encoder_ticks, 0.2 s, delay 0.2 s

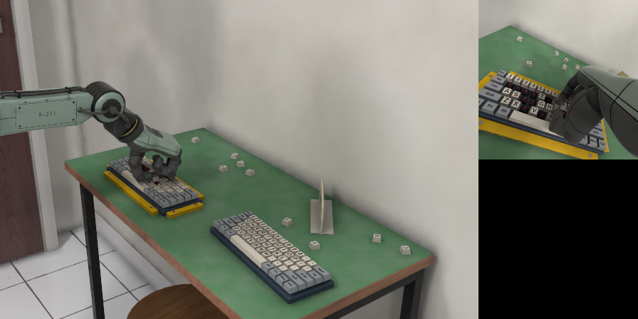R joints -33 -13 97 4 -47 10, 406 258 25, -7 16 -98, 91 41 0, 3, tips 22 40 129, 24 70 131, 8 54 76, -13 51 68. Torso joints 786. Base. Camera 506 -1043 650, 6 91 -41, 100 -7 1
1674,1904,3157,2091,1515,2166,3,22,40,129,24,70,131,8,54,76,-13,51,68,786,0,0,2048

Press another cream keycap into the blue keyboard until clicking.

1629,1898,3174,1989,1508,2234,0,23,46,127,25,64,129,8,53,85,-13,49,75,786,0,0,2048
